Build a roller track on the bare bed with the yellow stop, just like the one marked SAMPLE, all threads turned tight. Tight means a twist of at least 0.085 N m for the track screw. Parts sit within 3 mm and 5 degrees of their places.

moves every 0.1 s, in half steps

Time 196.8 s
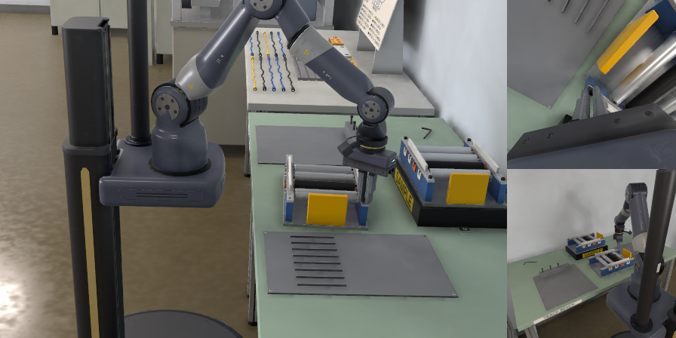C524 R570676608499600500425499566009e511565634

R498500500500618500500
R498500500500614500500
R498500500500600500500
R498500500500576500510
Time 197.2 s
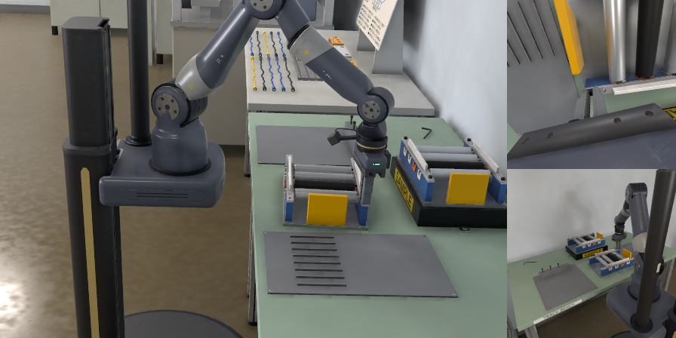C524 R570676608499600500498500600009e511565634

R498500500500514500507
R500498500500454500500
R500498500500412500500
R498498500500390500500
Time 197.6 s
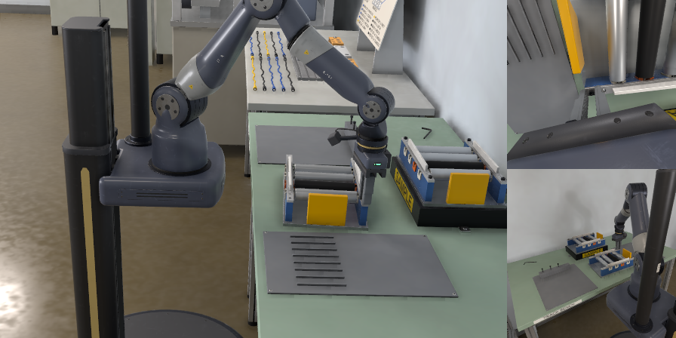C524 R570676608499600500477500597016e511565634

R498498500500382500500
R500498500500382500500
R500498500500384500500
R498498500500384500500
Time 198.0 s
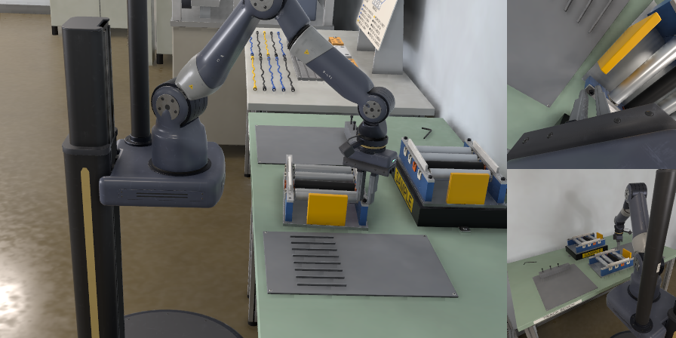C524 R570676608499600500411499545016e511565635

R498498500502382500500
R498498500502384500500
R498500500500382500500
R498500500500382498500
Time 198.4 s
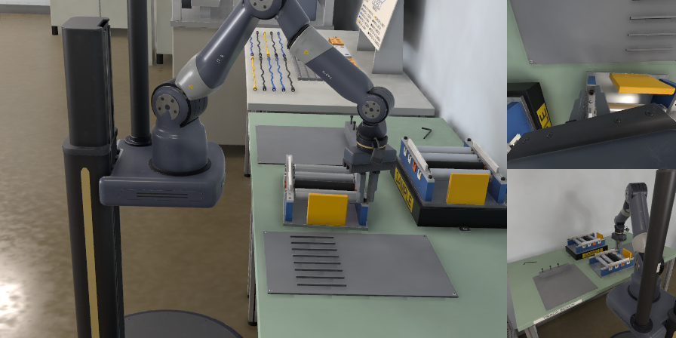C524 R570676608499600500408499460016e510565635

R500498500500382500500
R500498498500382500500
R498500500500384500500
R498500500500382500500
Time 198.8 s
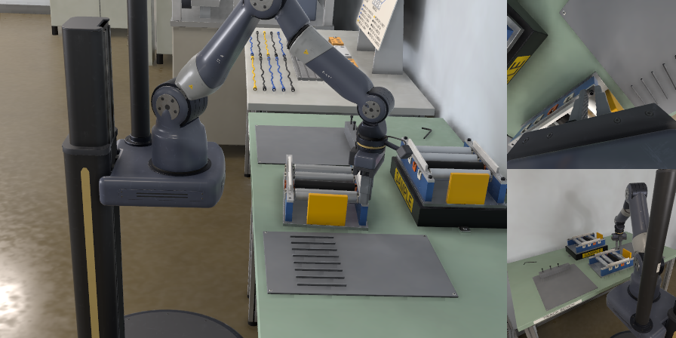C524 R570676608499600500472500404016e510565634

R498498500500384500500
R498498500500384500500
R498498500500382500500
R498498500500384500500
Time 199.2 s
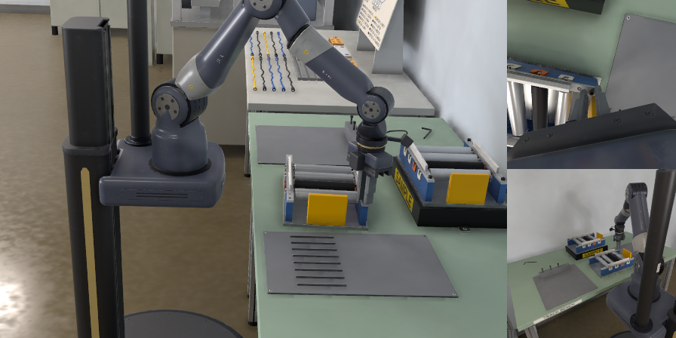C524 R570676608499600500556501417016e510565634

R498500500500382500500
R498500500500384500500
R500500500500384500500
R500498500500384498500
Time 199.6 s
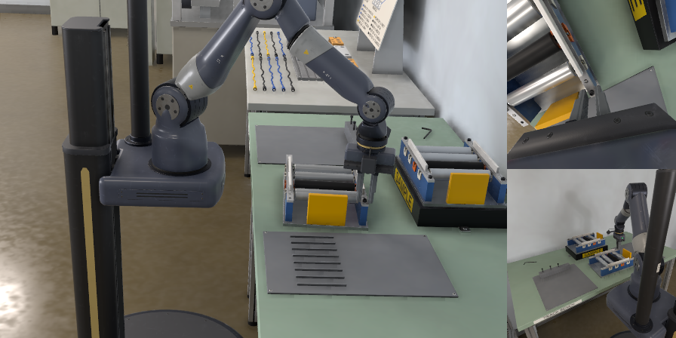C524 R570676608499600500599501490016e511565634

R498498500500384498500
R498498500500386500500
R498500500500400500500
R498500500500420500484
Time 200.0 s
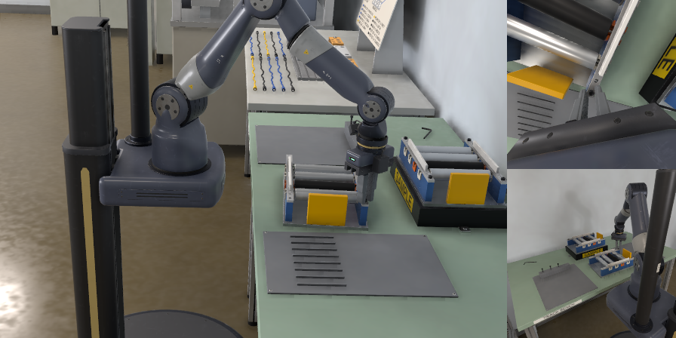C524 R570676608499600500575501566016e510565634

R498498500500454500500
R500498500500484500500
R500498500
hold
hold
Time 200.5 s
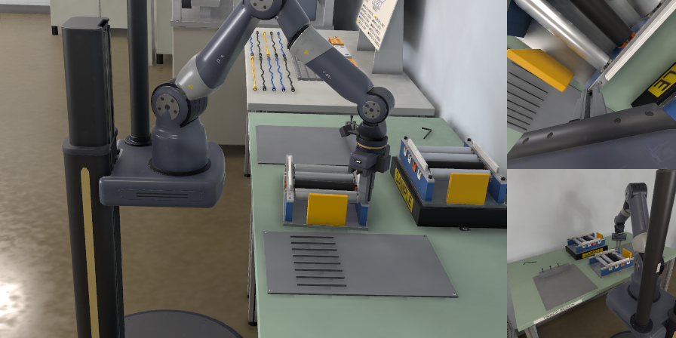C524 R570676608499600500560501580008e511565634

R500498500500532500500
R500498500500566500500
R500498500500594498500
R500498500500608498500
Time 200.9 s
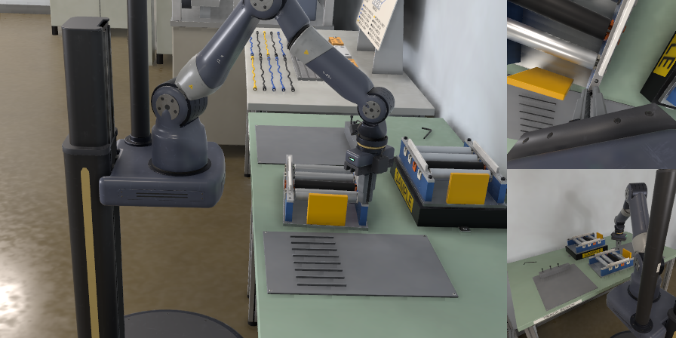C524 R570676608499600500587501549008e510565634

R500498500500616500500
R498498500500618500500
R498498500500618500500
R498498500500616500500
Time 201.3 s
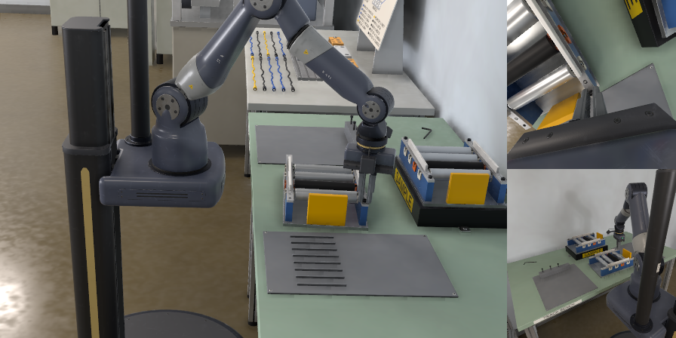C524 R570676608499600500593501464008e510565635

R498498500500616500500
R498498500500618500500
R498498500500618500500
R498498500500618500500
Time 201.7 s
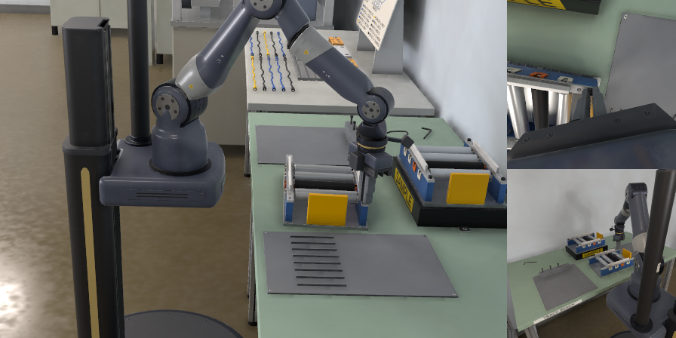C524 R570676608499600500532500405008e510565635

R498498500500616500500
R498498500500618500500
R496498501500618500500
R496498501500616500500
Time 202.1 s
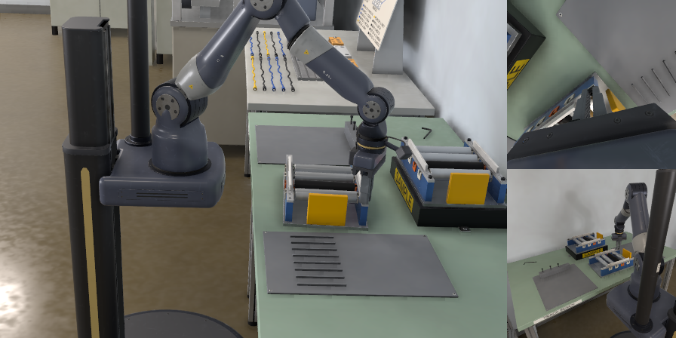C524 R570677608499600500448499414008e511565634

R498498500500618500500
R498498502500618500500
R498498502500616500500
R498498502500616500500
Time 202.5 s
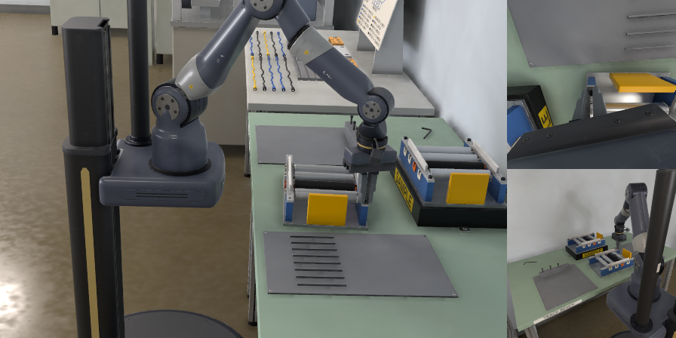C524 R570677608499600500401499485008e511565634

R498498502500616500500
R498498502500618498500
R498498502500618498500
R498498502500616500500
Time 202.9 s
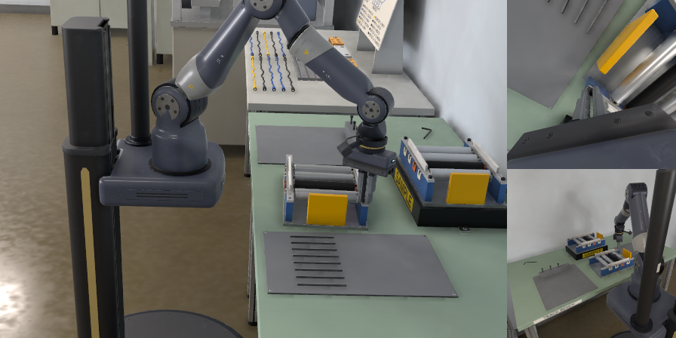C524 R570677608499600500426499567008e511565635

R498500502502616500500
R500500502502614500500
R500498502500600500500
R500498500500576500510
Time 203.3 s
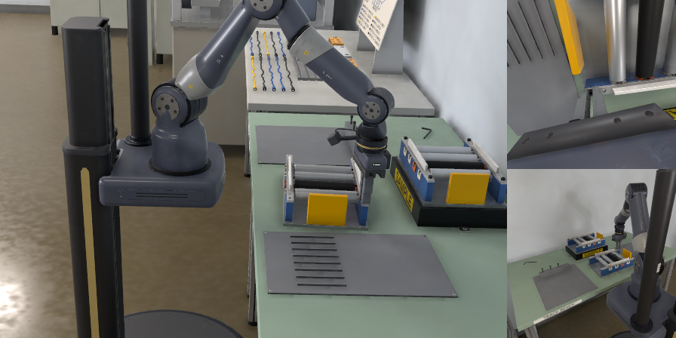C524 R570677608498600500497500600008e511565634

R500498500500516498507
R498498500500454498500
R498498500500412500500
R500496500500390500500
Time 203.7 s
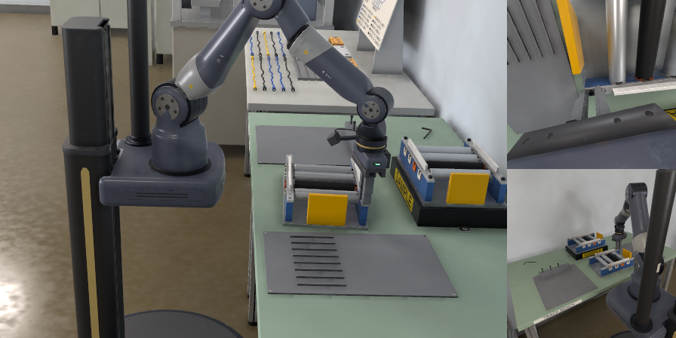C524 R570676608499600500477500597015e510565634

R500496500500382500500
R498496500500382500500
R498496500500382500500
R498498500500382500500
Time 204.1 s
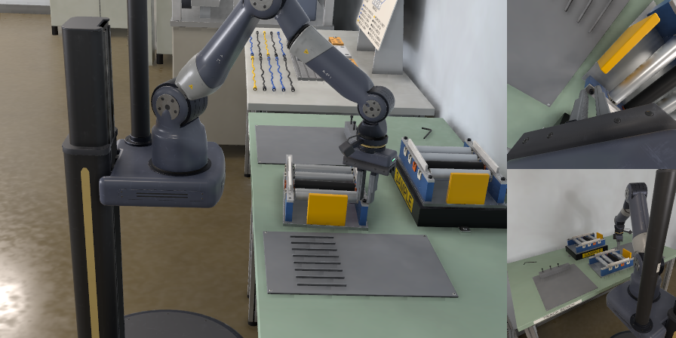C524 R570676608499600500410499545015e510565635

R498498500500384500500
R498500500500382500500
R498498500500382500500
R498498500500384500500
